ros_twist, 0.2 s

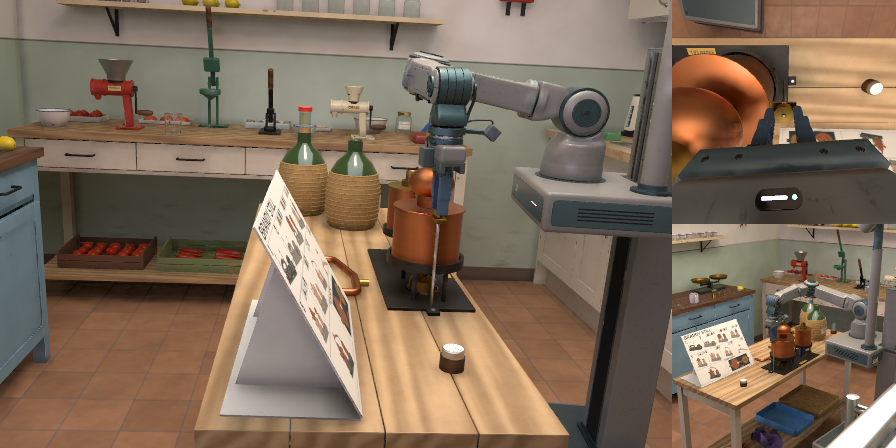R 413 391 969, 0 0 -100, -21 98 0, 25. Base. Camera 543 1585 1231, 5 -97 -25, -100 -7 5

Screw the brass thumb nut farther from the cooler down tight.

twist: {linear: {x: 0.000, y: 0.000, z: 0.000}, angular: {x: 0.00, y: 0.00, z: -1.48}}
gripper: {position: 0.018}
cmd_vel: {linear: {x: 0.000, y: 0.000}, angular: {z: 0.00}}
